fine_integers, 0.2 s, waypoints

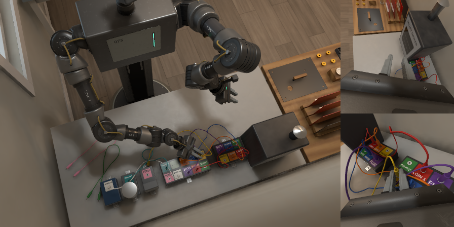R 579 167 68, 55 64 -54, 76 -65 0, 11. L 413 368 303, 28 65 -70, 92 -39 0, 26. Base. Camera 778 -96 1489, -31 13 -94, 32 95 2
57866,16666,6808,-22307,-10257,-12200,1101,41291,36799,30297,-21392,-14149,-8971,2595,0,0,0

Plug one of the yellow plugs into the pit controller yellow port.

57730,16776,6834,-22571,-10510,-11701,0,41585,36972,30150,-21409,-14150,-8926,2595,-2,0,-1
